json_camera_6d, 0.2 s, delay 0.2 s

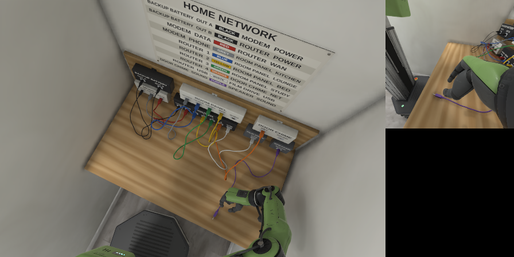R 140 328 1080, -29 63 72, -85 -51 11, 11, tips 16 28 124, 16 65 126, 6 43 74, -10 40 66. Base. Camera 2063, -1 -31 -95
{"arm": {"position": [0.140, 0.328, 1.080], "rotation": [-0.440, 0.583, -0.683, -0.851, -0.513, 0.111], "gripper": 0.011, "thumb": [0.016, 0.028, 0.124], "index": [0.016, 0.065, 0.126], "middle": [0.006, 0.043, 0.074], "ring": [-0.010, 0.040, 0.066]}, "base": [0.000, 0.000, 0.000]}

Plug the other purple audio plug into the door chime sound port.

{"arm": {"position": [0.141, 0.341, 1.121], "rotation": [-0.436, 0.582, -0.687, -0.851, -0.514, 0.105], "gripper": 0.011, "thumb": [0.016, 0.028, 0.124], "index": [0.015, 0.065, 0.126], "middle": [0.006, 0.043, 0.074], "ring": [-0.010, 0.040, 0.065]}, "base": [0.000, 0.000, 0.000]}
